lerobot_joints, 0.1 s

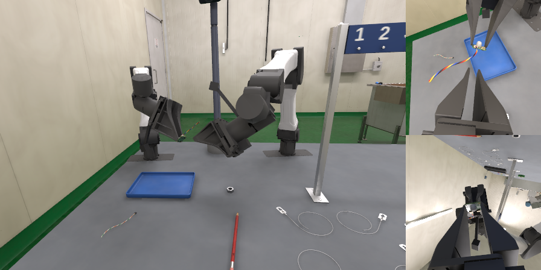R joints 15 -40 148 2 53 -36, 330 -142 178, 57 78 -27, -80 45 -40, 24. L joints 32 28 79 49 40 94, 365 -79 189, -18 -79 -59, -81 46 -36, 13. Camera 900 -64 369, -95 0 -31, 1 100 -3
{"right_j1.pos": 15.5, "right_j2.pos": -40.2, "right_j3.pos": 148.3, "right_j4.pos": 1.6, "right_j5.pos": 53.5, "right_j6.pos": -36.4, "right_grip.pos": 32, "left_j1.pos": 32.2, "left_j2.pos": 27.8, "left_j3.pos": 79.0, "left_j4.pos": 48.7, "left_j5.pos": 40.4, "left_j6.pos": 94.1, "left_grip.pos": 17}

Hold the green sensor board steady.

{"right_j1.pos": 15.5, "right_j2.pos": -40.2, "right_j3.pos": 148.3, "right_j4.pos": 1.6, "right_j5.pos": 53.5, "right_j6.pos": -36.4, "right_grip.pos": 18, "left_j1.pos": 33.8, "left_j2.pos": 27.8, "left_j3.pos": 77.6, "left_j4.pos": 49.0, "left_j5.pos": 42.2, "left_j6.pos": 95.3, "left_grip.pos": 17}
